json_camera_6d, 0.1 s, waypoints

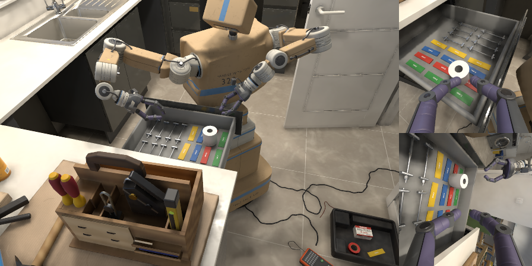R -159 -75 1176, 86 36 36, 51 -62 -60, 14, tips 0 -16 146, 0 15 147. L 105 -100 1265, -69 65 33, -28 -66 70, 14, tips 0 16 146, 0 -15 147. Camera 1738, -4 -72 -70
{"right": {"position": [-0.159, -0.075, 1.176], "rotation": [-0.013, -0.700, 0.714, 0.509, -0.619, -0.598], "gripper": 0.014, "thumb": [0.000, -0.016, 0.146], "index": [0.000, 0.015, 0.147]}, "left": {"position": [0.105, -0.100, 1.265], "rotation": [-0.673, -0.388, -0.630, -0.278, -0.656, 0.702], "gripper": 0.014, "thumb": [0.000, 0.016, 0.146], "index": [0.000, -0.015, 0.147]}}

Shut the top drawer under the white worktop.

{"right": {"position": [-0.195, -0.081, 1.195], "rotation": [0.068, -0.703, 0.708, 0.598, -0.539, -0.592], "gripper": 0.014, "thumb": [0.000, -0.015, 0.146], "index": [0.000, 0.015, 0.147]}, "left": {"position": [0.159, -0.139, 1.302], "rotation": [-0.712, -0.408, -0.572, -0.183, -0.678, 0.712], "gripper": 0.014, "thumb": [0.000, 0.017, 0.146], "index": [0.000, -0.014, 0.146]}}
